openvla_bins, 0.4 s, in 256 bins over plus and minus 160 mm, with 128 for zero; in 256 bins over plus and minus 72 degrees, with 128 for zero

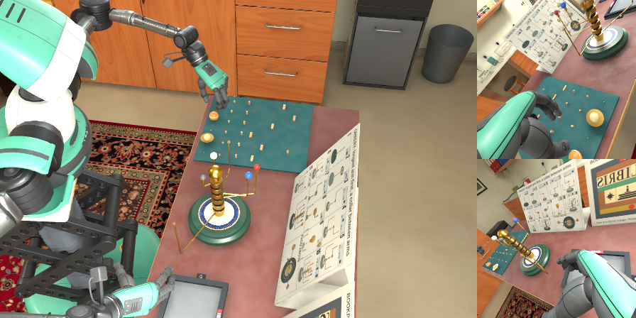R -214 249 1054, -14 -33 94, 97 16 19, 96, tips 15 -12 123, 21 106 124, 4 106 125, -13 107 122, -28 104 102. L -82 -179 1495, 3 67 74, -76 -47 45, 42, tips 15 -19 124, 24 -75 125, 6 -75 125, -10 -40 66, -21 -40 59. Base. Camera 1869, -2 -67 -74

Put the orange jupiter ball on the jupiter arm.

128 128 128 128 128 128 255 128 128 128 128 128 128 128 128 128 128 128 128 128 128 128 105 126 173 128 128 128 112 128 128 128 128 128 128 128 128 128 128 128 128 128 128 128 128 128 128
